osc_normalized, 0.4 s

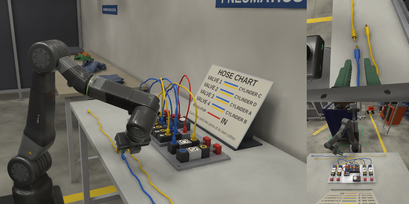R 389 -165 61, 4 70 -72, 100 -3 2, 24. Base. Camera 69 -1106 551, 39 87 -30, 92 -40 2

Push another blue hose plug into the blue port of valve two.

[-0.002, -0.020, -0.025, 0.015, 0.009, -0.015, 0.57, 0.000, 0.000, 0.000]
